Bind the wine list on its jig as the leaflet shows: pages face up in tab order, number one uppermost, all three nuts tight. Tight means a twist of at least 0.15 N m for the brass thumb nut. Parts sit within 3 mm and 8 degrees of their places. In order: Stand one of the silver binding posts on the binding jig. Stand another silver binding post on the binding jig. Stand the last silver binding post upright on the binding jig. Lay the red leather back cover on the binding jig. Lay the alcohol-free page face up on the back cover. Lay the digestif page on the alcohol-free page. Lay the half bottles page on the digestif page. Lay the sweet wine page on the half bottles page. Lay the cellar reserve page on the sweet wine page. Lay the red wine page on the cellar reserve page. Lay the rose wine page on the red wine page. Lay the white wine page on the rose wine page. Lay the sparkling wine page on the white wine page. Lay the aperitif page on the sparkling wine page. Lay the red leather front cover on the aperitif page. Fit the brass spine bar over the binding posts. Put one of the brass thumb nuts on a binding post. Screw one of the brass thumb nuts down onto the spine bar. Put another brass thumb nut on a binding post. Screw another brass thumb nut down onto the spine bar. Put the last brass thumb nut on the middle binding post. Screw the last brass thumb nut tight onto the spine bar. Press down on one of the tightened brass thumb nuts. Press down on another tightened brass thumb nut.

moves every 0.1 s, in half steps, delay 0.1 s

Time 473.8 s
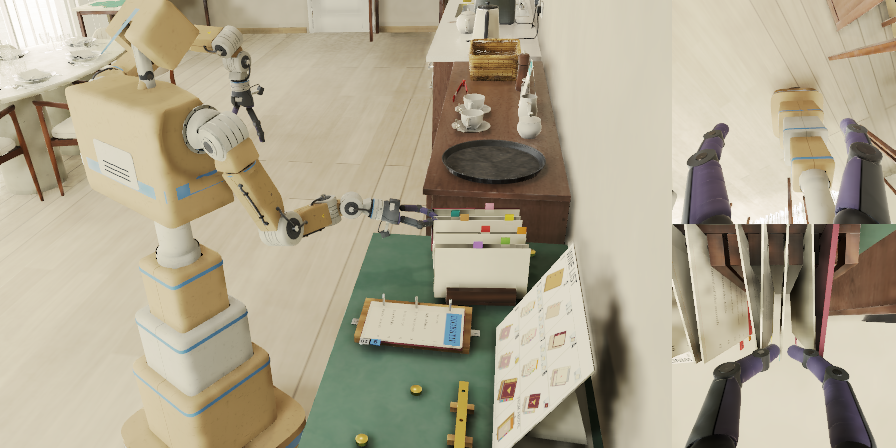C529 R556715640598521495507493600008t500487646i500512647e452696602 L416676729500600500574500433126t500575646i500426647e365598740

hold
hold
hold
hold
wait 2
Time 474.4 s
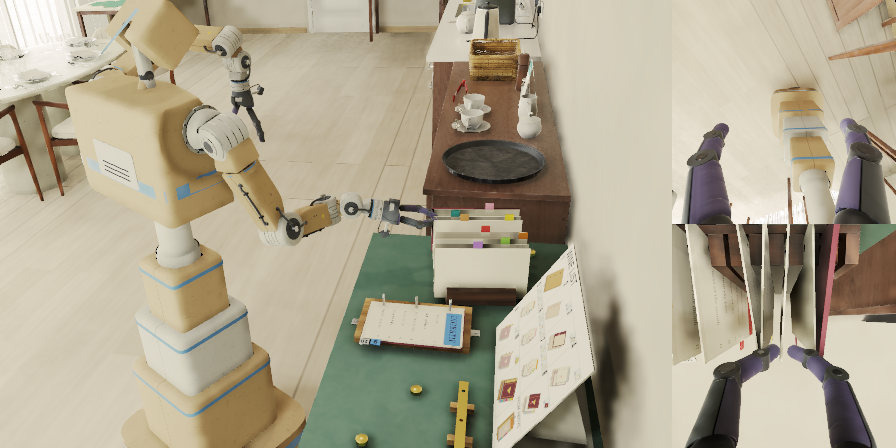C529 R556715640598521495507493600008t500487646i500512647e452696602 L416676729500600500574500433126t500575646i500426647e365598740

hold
hold
hold
hold
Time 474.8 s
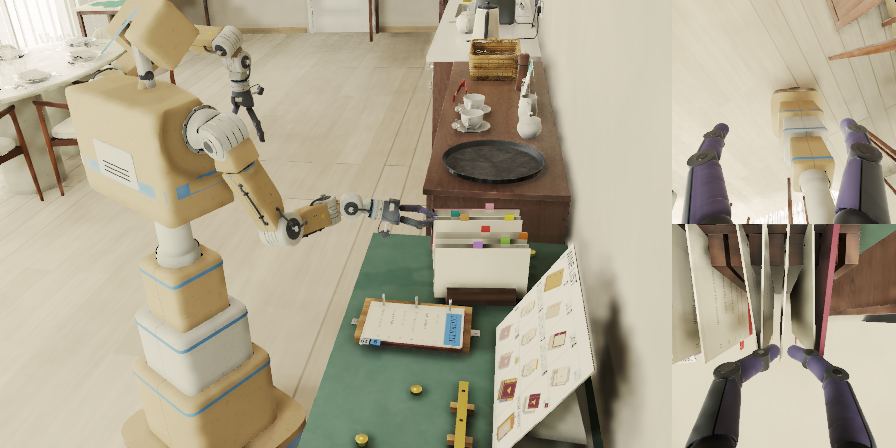C529 R556715640598521495507493600008t500487646i500512647e452696602 L416676729500600500574500433126t500575646i500426647e365598740

hold
hold
hold
hold
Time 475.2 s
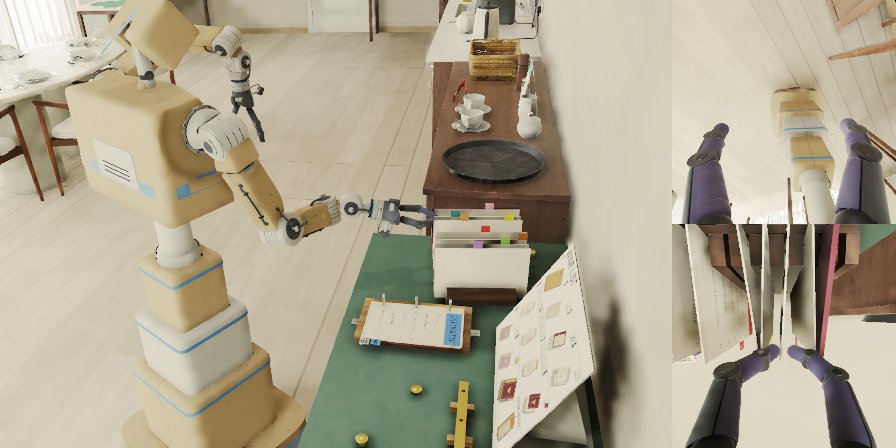C529 R556715640598521495507493600008t500487646i500512647e452696602 L416676729500600500574500433126t500575646i500426647e365598740

hold
hold
Rt500505500i500495500
hold
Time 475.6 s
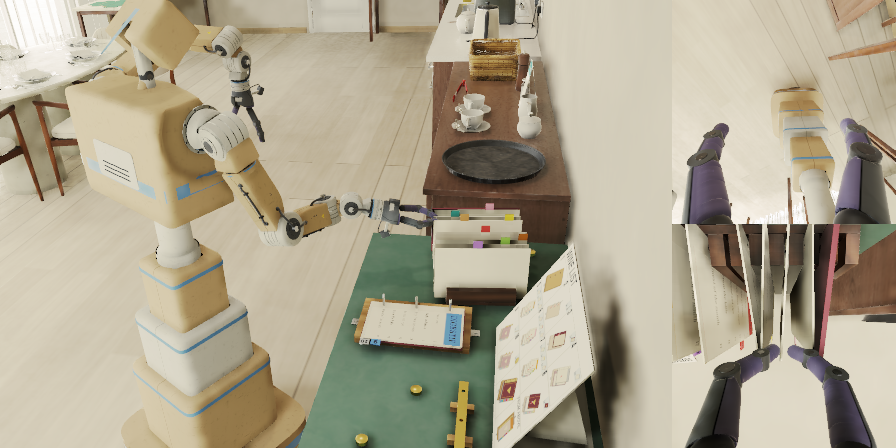C529 R556715640598521495507493600008t500487646i500512647e452696602 L416676729500600500574500433126t500575646i500426647e365598740

Rt500505500i500494500
Rt500503500i500497500
Rt500509496i500486493
Rt500518490i500473484
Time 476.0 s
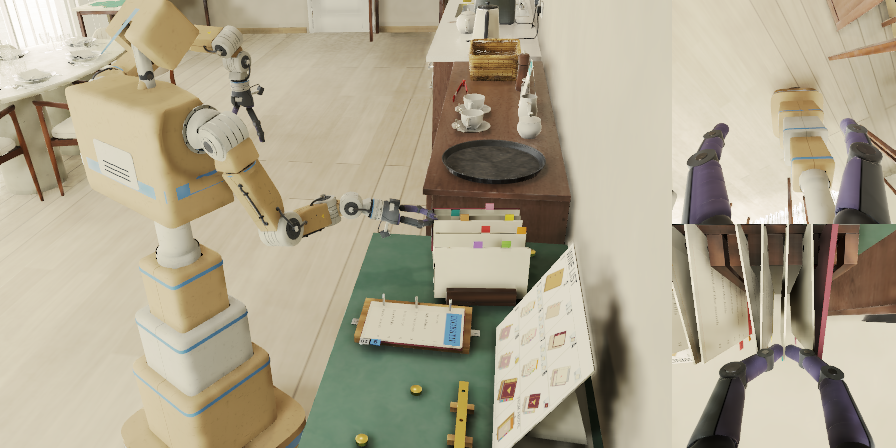C529 R556715640598521495507493600000t500492647i500508648e452696602 L416676729500600500574500433126t500575646i500426647e365598740

Rt500524485i500465475
hold
R498480498
R498454496
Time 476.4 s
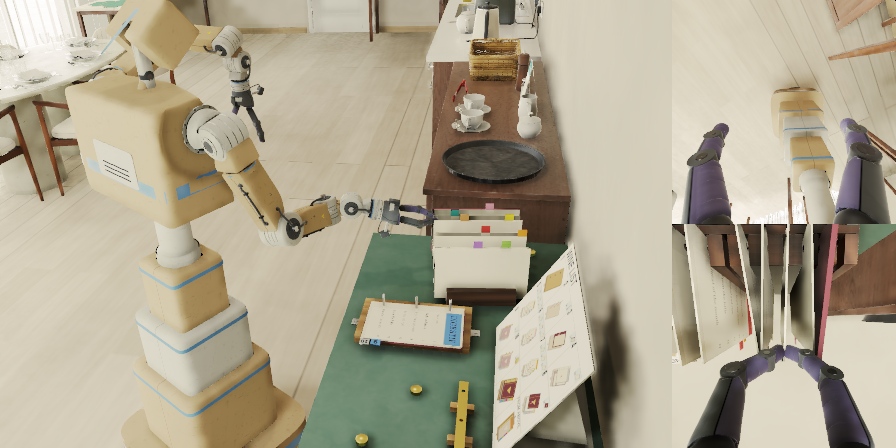C529 R556715640598521495507493600000t500494645i500506646e452696602 L416677729500600500574500433126t500575646i500426647e365598740

R498428496500500496500
R498408496499500490500
R496392498499502482500
R496388500498502478500
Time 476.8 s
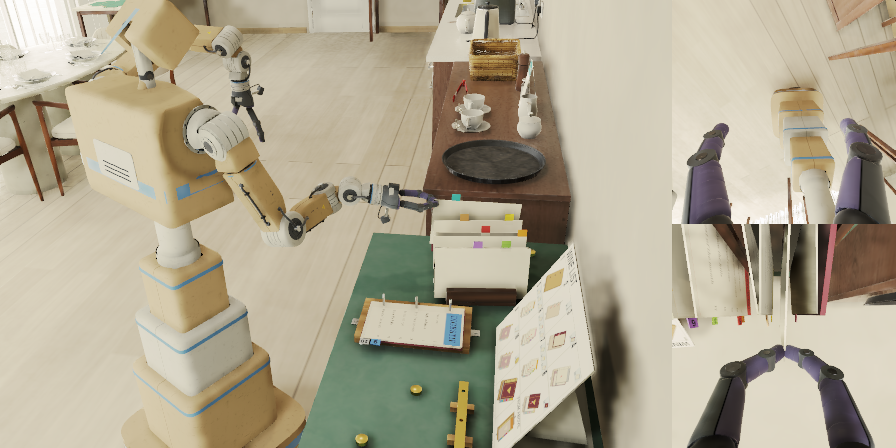C529 R556699639598517495506493600000t500494645i500506646e454695600 L416676729500600500574500433126t500575646i500426647e365598740

R498386500498502476500
R498386498500502476500
R494386494500502474500
R487392483498504472500
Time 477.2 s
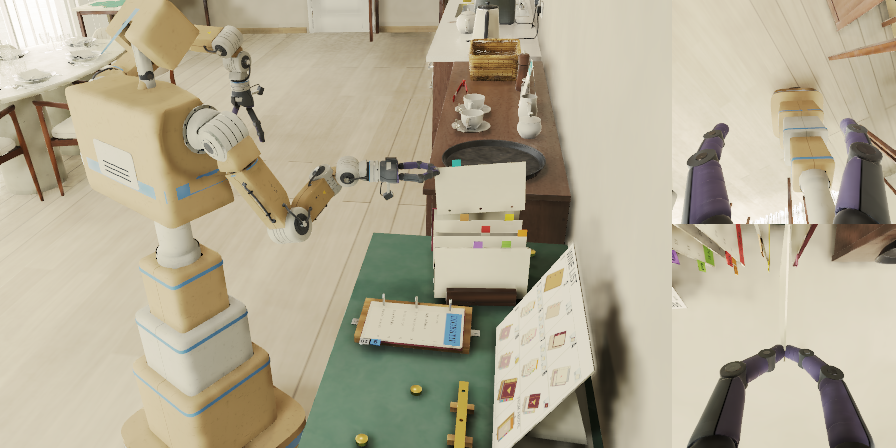C529 R556675639600501494506492599000t500494645i500506646e458694601 L416677729500600500574500433126t500575646i500426647e365598740

R475410462508502473500
R459442435525498480500
R450478415535494487500e459520427
R445504406537494489500e439520410
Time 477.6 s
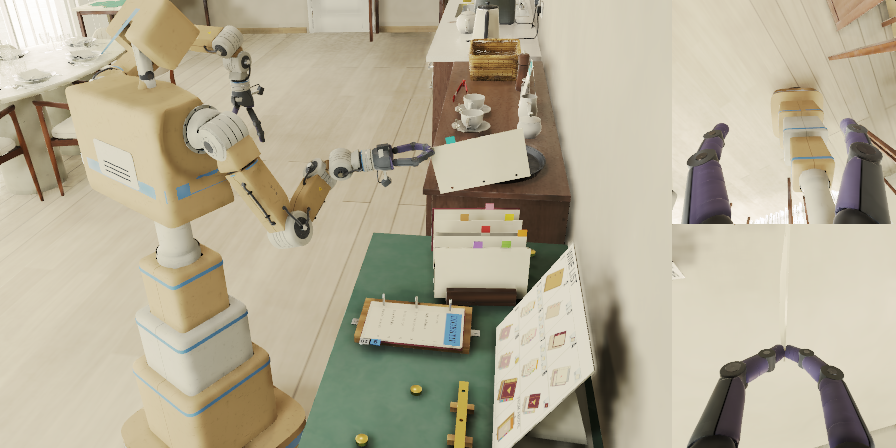C529 R550659629599486493504481598000t500494645i500506646e458693595 L416677729500600500574500433126t500575646i500426647e365598740

R443520404535494491500e438508398
R443526404536494493500e440494390
R445528404536494493500e438480388
R443528404536494493500e436466388
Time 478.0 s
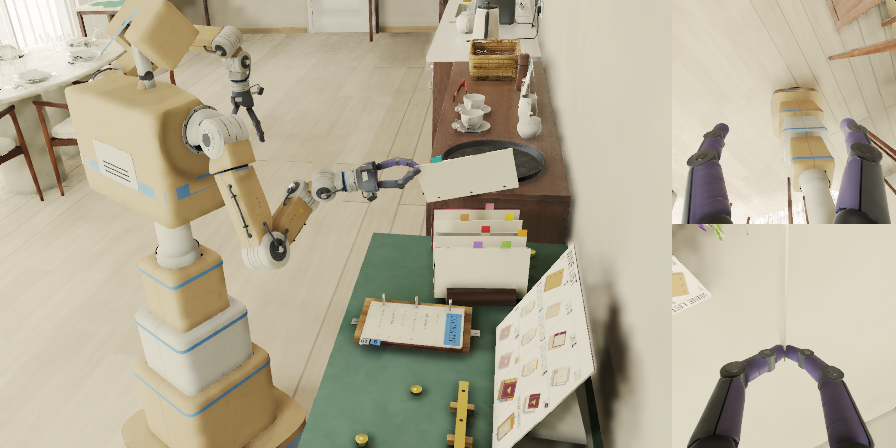C529 R539664609599484495497455589000t500494645i500506646e445695573 L416676729500600500574500433126t500575646i500426647e365598740

R443528406534494494500
R443532406534494494500
R445538406536494493500
R447544412536492493500
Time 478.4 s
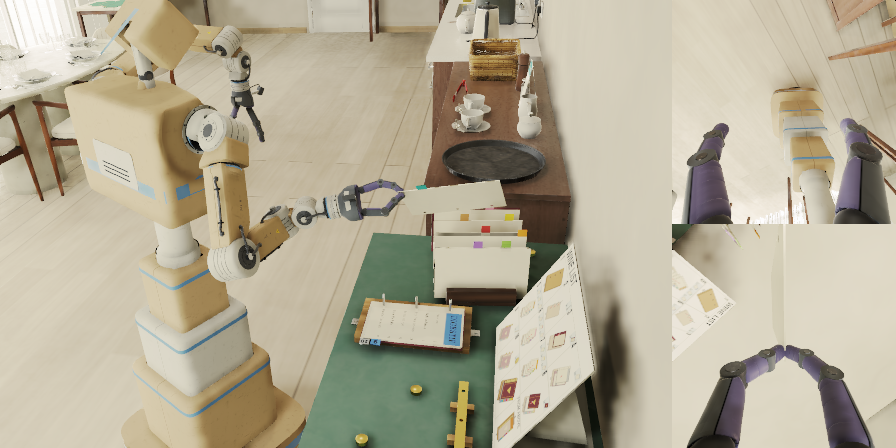C529 R527671589598481495491435575000t500494645i500506646e430686550 L416676729500600500574500433126t500575646i500426647e365598740

R448554418536492493500
R448562422538492493500
R451570427538492495500e455480489
R453578433538492495500
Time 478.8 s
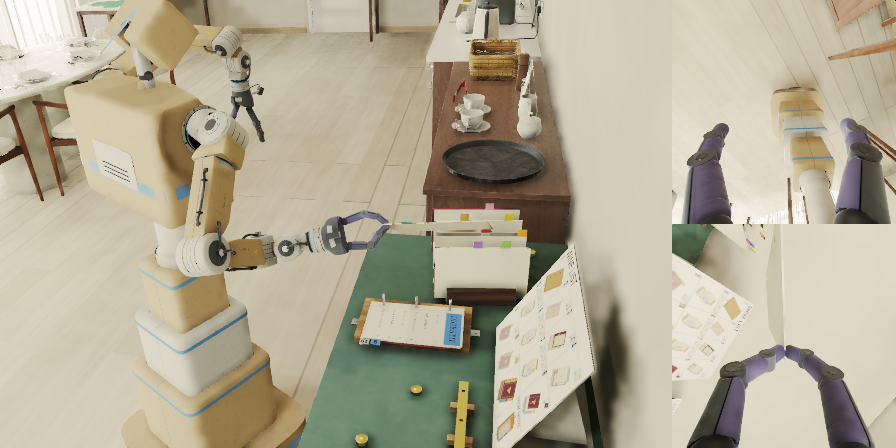C529 R516683571598478496484418554000t500494645i500506646e417675539 L416676729500600500574500433126t500575646i500426647e365598740

R457584439536490495500
R460588445536490495500
R462588451534492496500
R465586454530494496500
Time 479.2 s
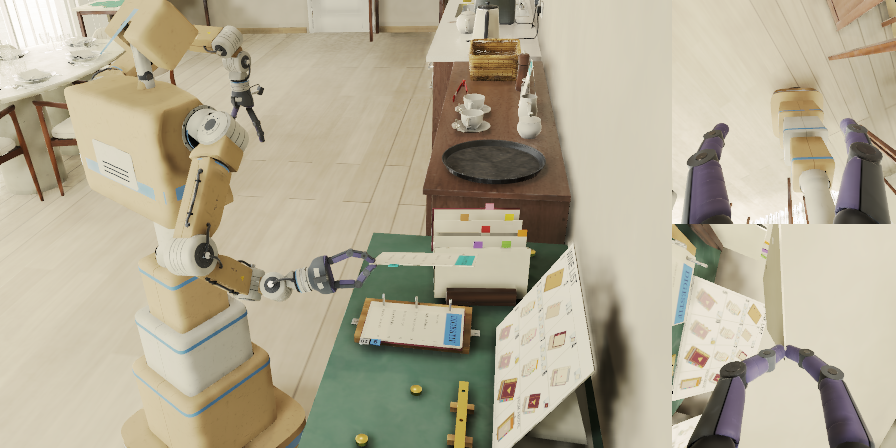C529 R508702559597476498477407530000t500495645i500506646e409677542 L416676729500600500574500433126t500575646i500426647e365598740

R471580462526494498500
R478576470524494498500
R485566481516496499500
R491556491
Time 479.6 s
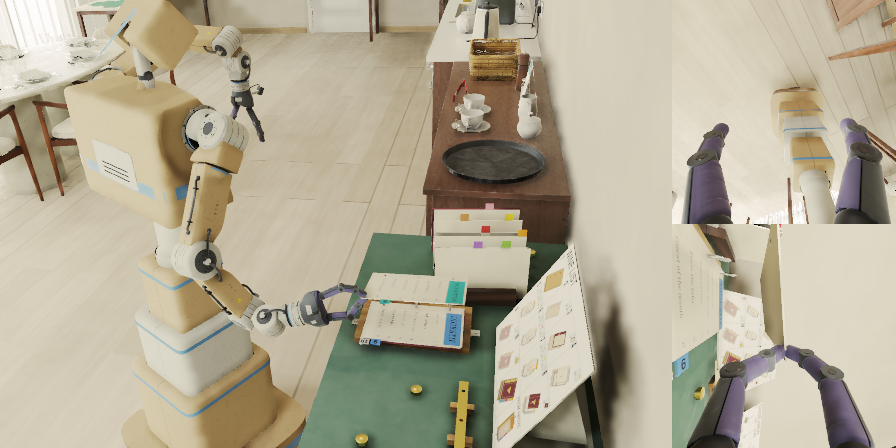C529 R502719551596473498474404512000t500495645i500506646e408687556 L416676729500600500574500433126t500575646i500426647e365598740

R496538494
R496518498
hold
hold
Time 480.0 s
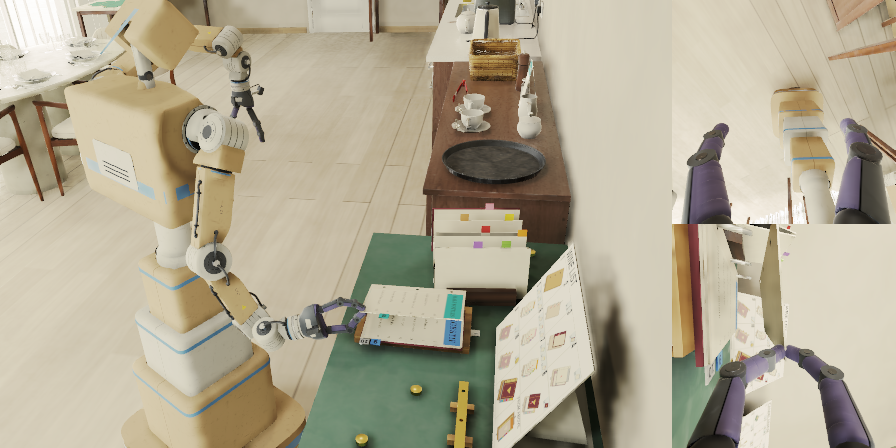C529 R502726551596474498474404510000t500495645i500506646e412694565 L416677729500600500574500433126t500575646i500426647e365598740

hold
R496510500502500502500
R494524502502500504500
R496526504
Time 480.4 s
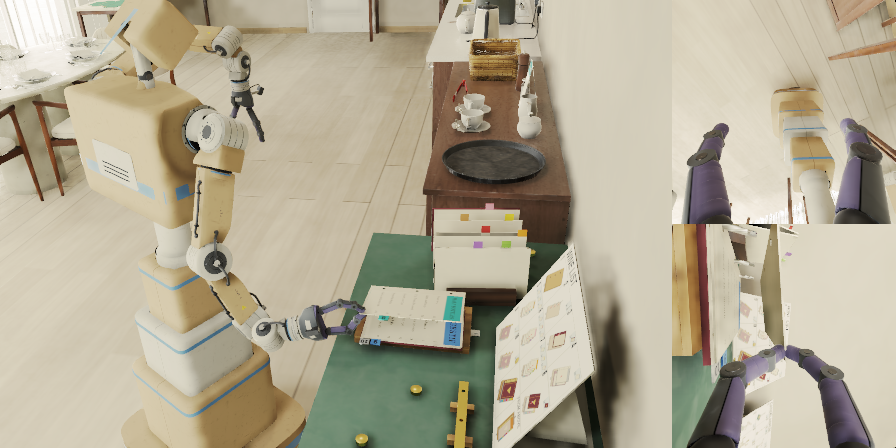C529 R501728551597475498475404510000t500495645i500506646e412694566 L416676729500600500574500433126t500575646i500426647e365598740

R498524502
R498520500498500504500
R498522498497500512500
R498522498493502517500
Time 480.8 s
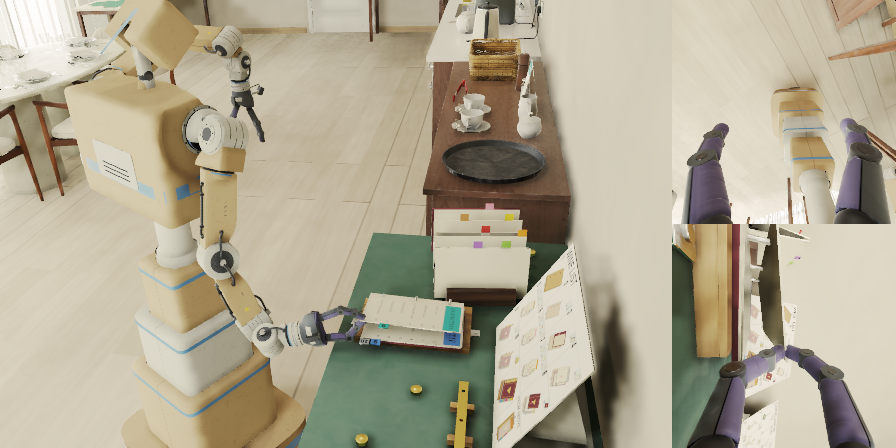C529 R501734551598478498478403510000t500495645i500506646e416697571 L416677729500600500574500433126t500575646i500426647e365598740

R496520498493504521500
R496516498494504525500
R496512500496504526500t500521488i500465476e481460429
R494506502499502518500e493470452
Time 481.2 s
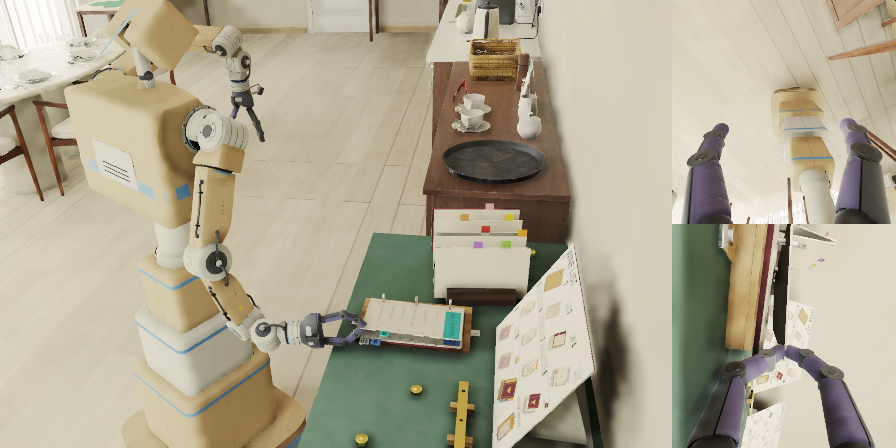C529 R501739551600493496494401515000t500495645i500506646e412693563 L416676729500600500574500433126t500575646i500426647e365598740

hold
R498498500500500502500
hold
hold
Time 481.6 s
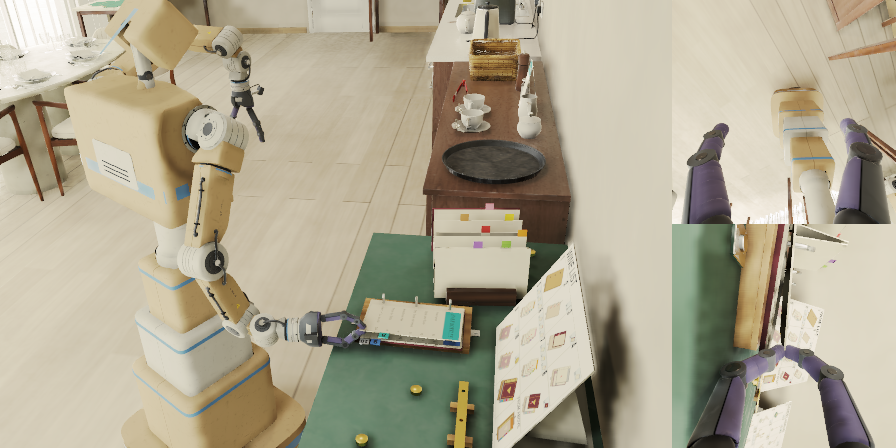C529 R501740551600500496500401515000t500494645i500506646e411689557 L416677729500600500574500433126t500575646i500426647e365598740

Rt500517491i500472483
Rt500506497i500490495
Rt500499500i500501500
Rt500497500i500503500
Rt500497500i500503500
hold
Rt500497500
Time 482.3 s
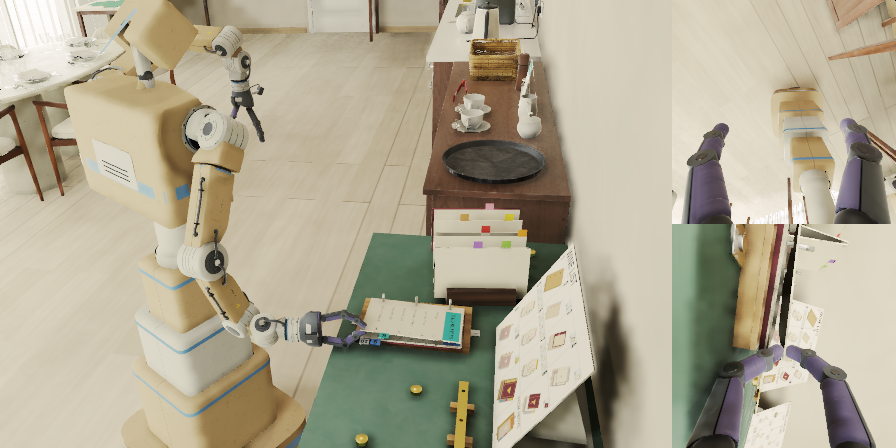C529 R501740551600500496500401515001t500492645i500509646e411689557 L416677729500600500574500433126t500575646i500426647e365598740

Ri500501500
Rt500497500
hold
R496500496t500496501
R489500483
R482498471498500500500
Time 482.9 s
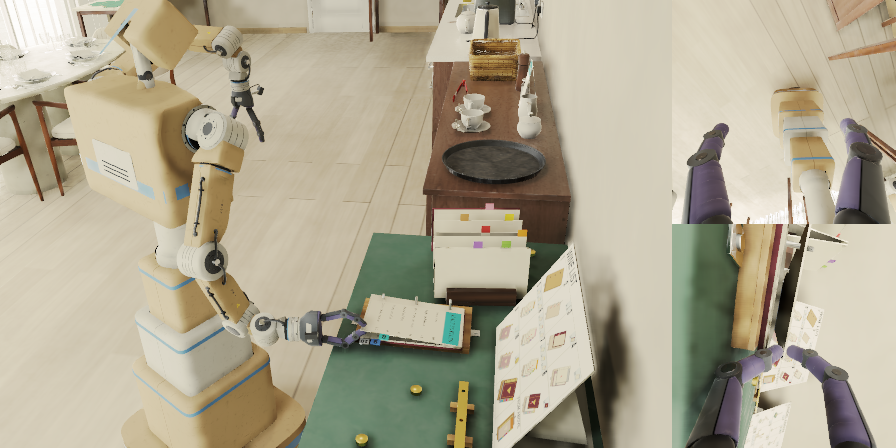C529 R501740551600500496500401515003t500491645i500511646e411689556 L416677729500600500574500433126t500575646i500426647e365598740

R471488482494500500500t500496501
R468478504488500499500
R497472542476500500500t500501500
R529470574466500502500t500501500i500501500
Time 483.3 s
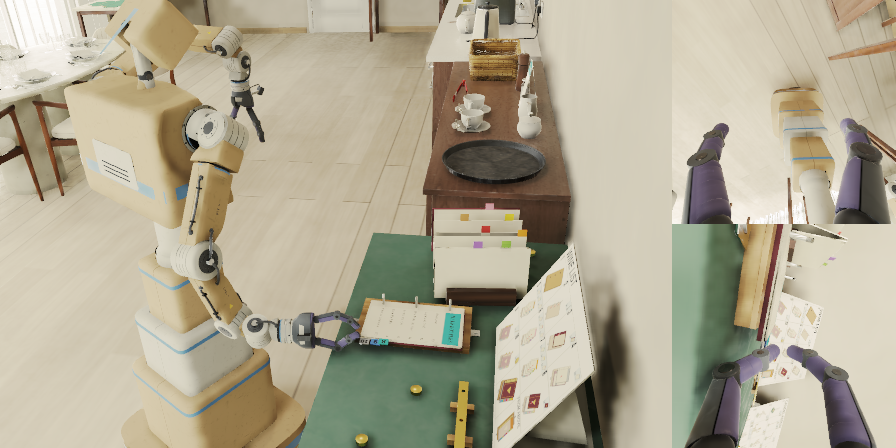C529 R497738549600500496501402519007t500487646i500511646e408686554 L416676729500600500574500433126t500575646i500426647e365598740

R547470589460500505500
R549468593456500505500
R549468591456500505500i500501500
R547468591456498505500
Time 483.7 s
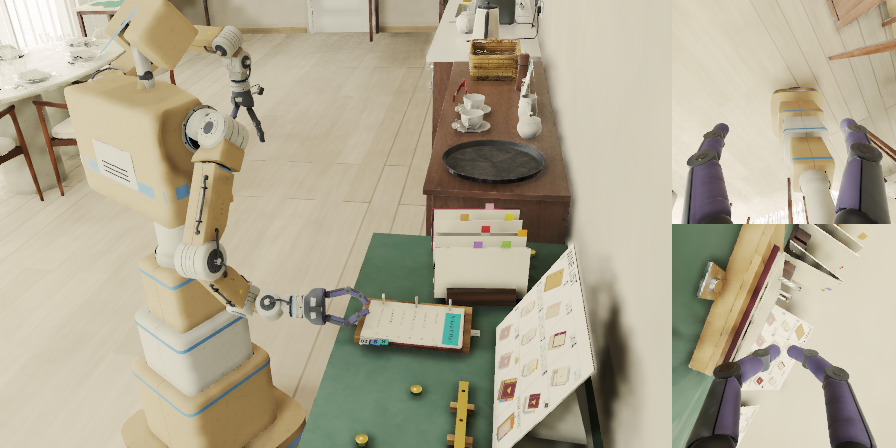C529 R505732566600502495505411546007t500488646i500511647e413685551 L416677729500600500574500433126t500575646i500426647e365598740

R549470593456498503500
R551472593456498505500
R553474592456498505500
R553478590456498505500
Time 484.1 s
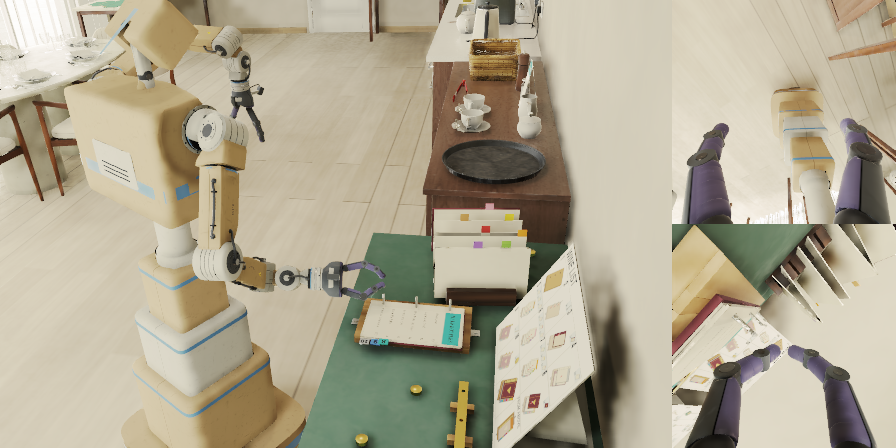C529 R516726586600505494508430571008t500488646i500512647e421690557 L416677729500600500574500433126t500575646i500426647e365598740

R555484594454498505500e559530562
R555488590456496507500
R557494588456496507500
R557498590456498507500
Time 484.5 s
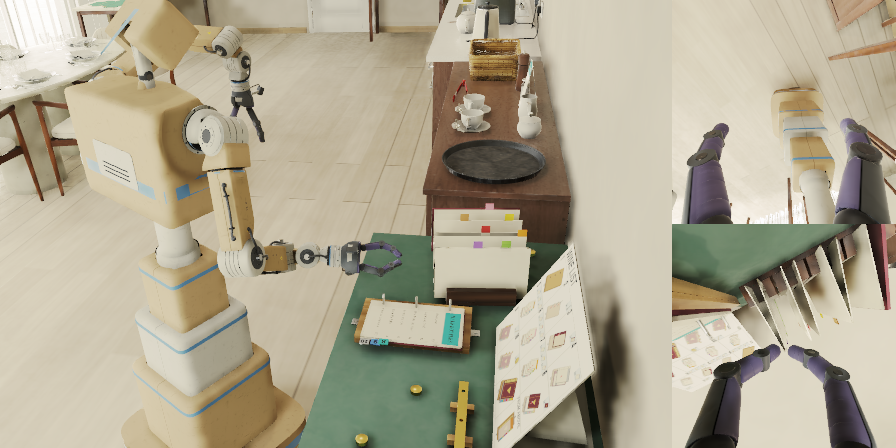C529 R529723605600507494509457590008t500488646i500512647e433696569 L416677729500600500574500433126t500575646i500426647e365598740

R557502588458498507500
R556504584460496507500
R547506571466496504500
R534506550474498504500
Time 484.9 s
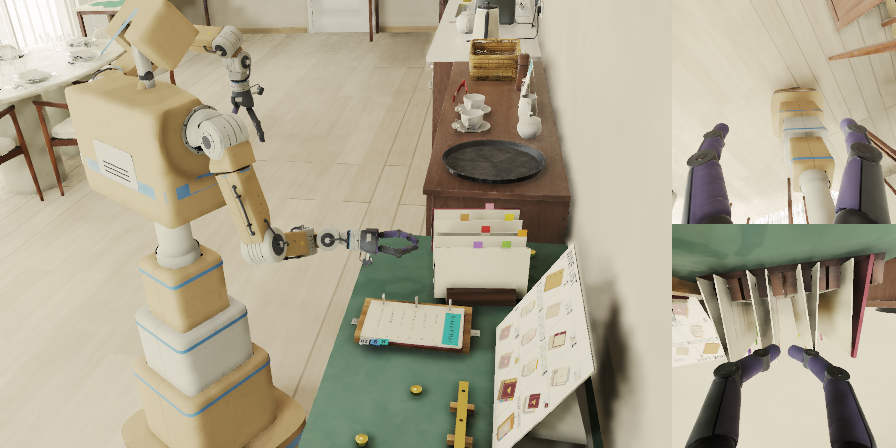C529 R542725624599509493508488599008t500488646i500512647e444699588 L416677729500600500574500433126t500575646i500426647e365598740

R518502527486498503500
hold
hold
hold
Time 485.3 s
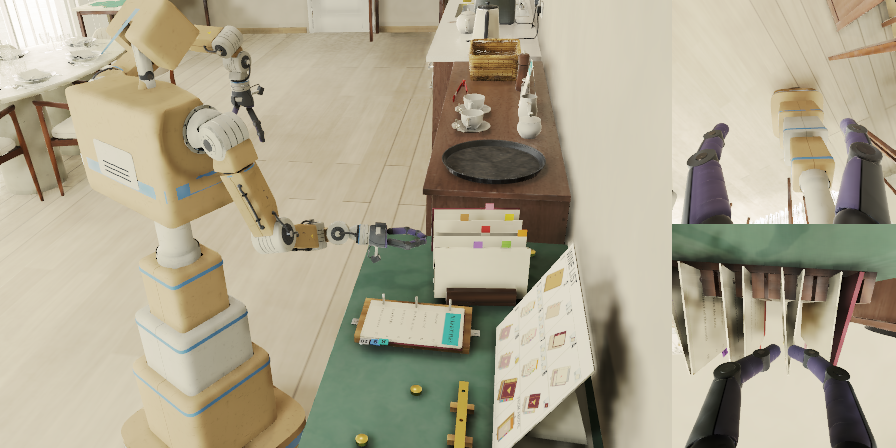C529 R547726631599510493507500600008t500488646i500512647e448698597 L416677729500600500574500433126t500575646i500426647e365598740

R506514498493502511500
R514530495485506519500
R524528494485506517500
R528516494491504511500
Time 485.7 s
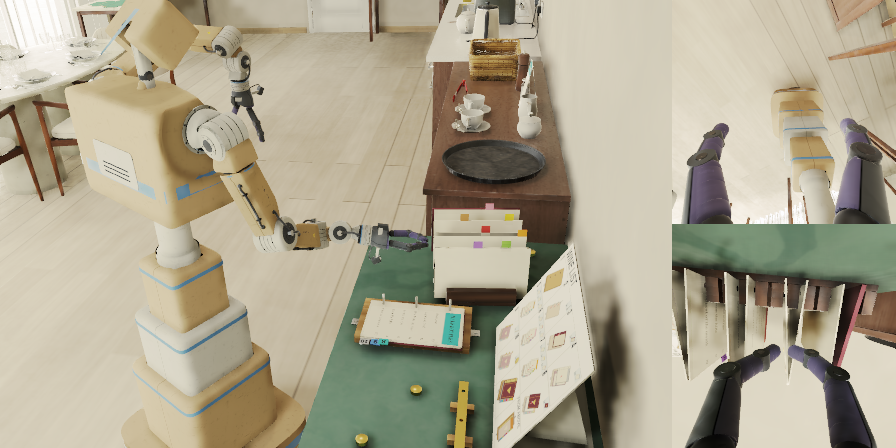C529 R549729630598516490509506599008t500488646i500512647e449697598 L416676729500600500574500433126t500575646i500426647e365598740

R528498496496500506500
R524482496
R512466501
R502452506
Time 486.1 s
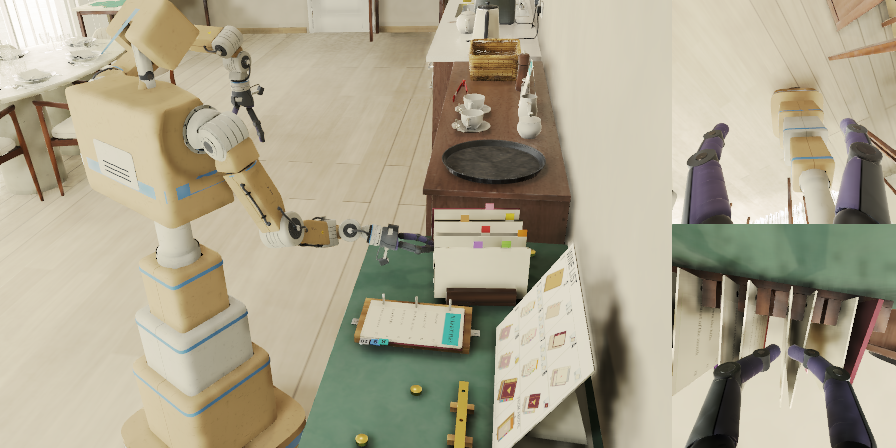C529 R555731630597521488510510599008t500488646i500512647e453696600 L416677729500600500574500433126t500575646i500426647e365598740

R496444506
R496444506
R498444506
R498452506
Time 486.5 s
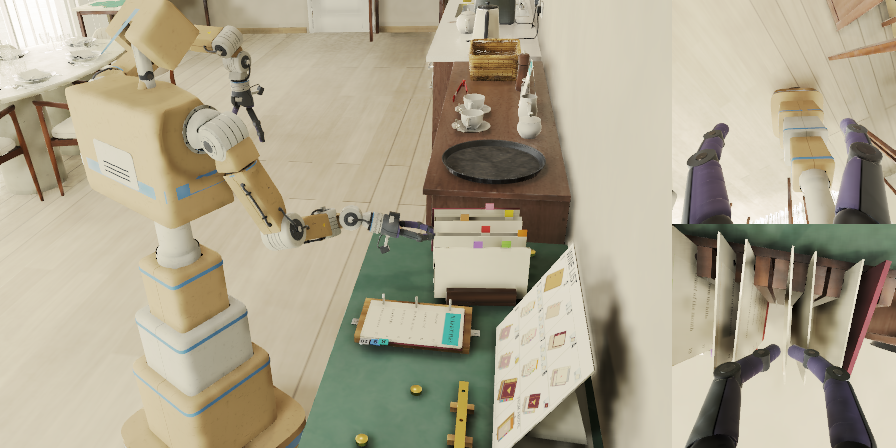C529 R555721631597521489509510599008t500488646i500512647e454695597 L416676729500600500574500433126t500575646i500426647e365598740

R496470504
hold
hold
hold
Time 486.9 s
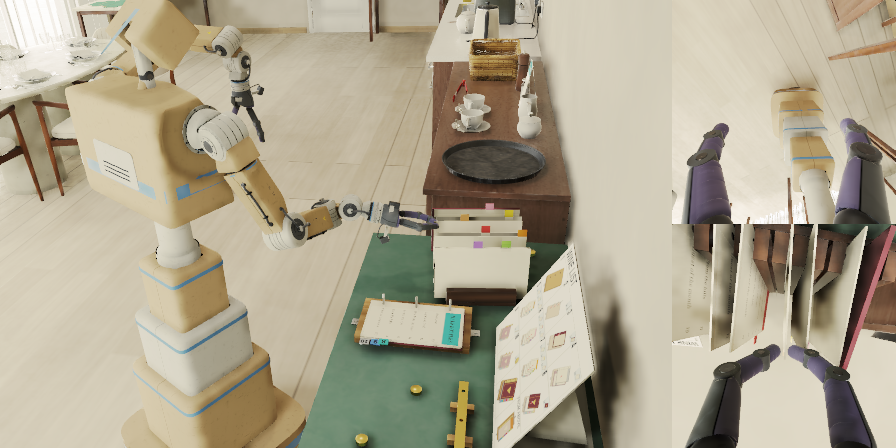C529 R555715632597521489509510599008t500488646i500512646e455695596 L416677729500600500574500433126t500575646i500426647e365598740

hold
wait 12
Rt500504500i500496500
Ri500495500
Rt500504500
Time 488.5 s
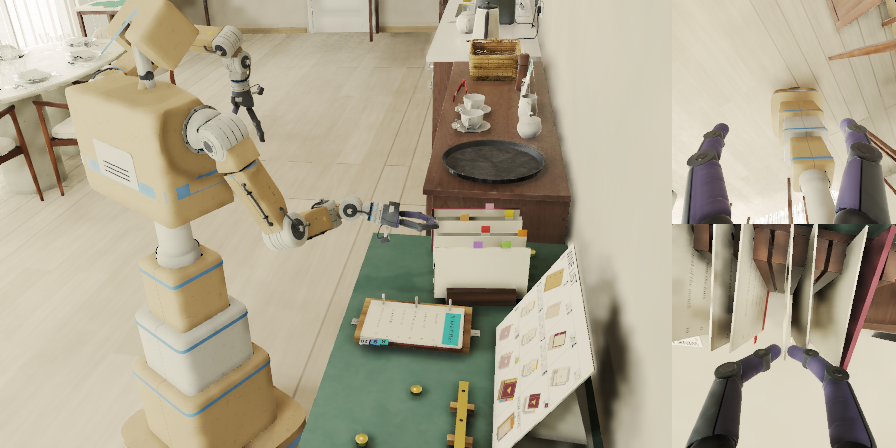C529 R555715632597521489509510599004t500490646i500511647e455695596 L416676729500600500574500433126t500575646i500426647e365598740

Rt500504500i500495500
Rt500503499i500494498
Rt500512494i500481490
Rt500520488i500469480
Rt500523486i500467477
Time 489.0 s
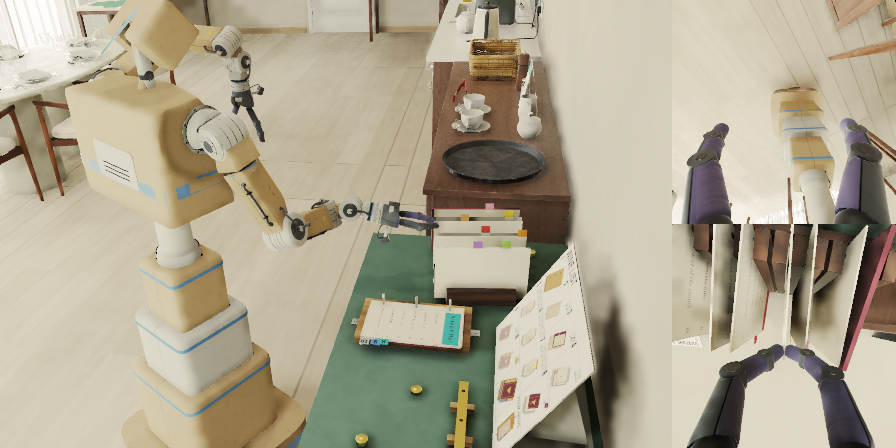C529 R555715632597521489509510599000t500493646i500507647e455695596 L416676729500600500574500433126t500575646i500426647e365598740

Rt500523486i500466477
hold
R498494498
hold
